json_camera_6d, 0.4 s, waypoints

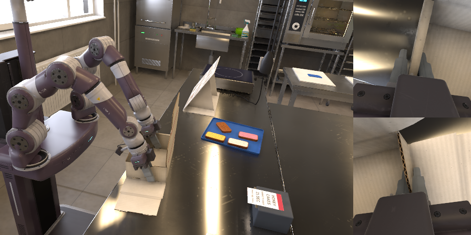R -97 229 1011, 31 87 38, -15 44 -88, 7. L -85 121 1215, 35 81 47, -8 52 -85, 20. Base. Camera 691, 9 -89 -46
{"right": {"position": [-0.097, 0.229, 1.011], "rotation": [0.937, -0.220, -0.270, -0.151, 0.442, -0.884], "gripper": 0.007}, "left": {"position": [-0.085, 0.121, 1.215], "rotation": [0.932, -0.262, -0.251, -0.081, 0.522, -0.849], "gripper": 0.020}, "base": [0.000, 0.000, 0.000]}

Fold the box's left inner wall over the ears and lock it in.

{"right": {"position": [-0.094, 0.231, 1.011], "rotation": [0.938, -0.220, -0.270, -0.151, 0.442, -0.884], "gripper": 0.000}, "left": {"position": [-0.083, 0.123, 1.215], "rotation": [0.933, -0.261, -0.250, -0.082, 0.521, -0.849], "gripper": 0.019}, "base": [0.000, 0.000, 0.000]}
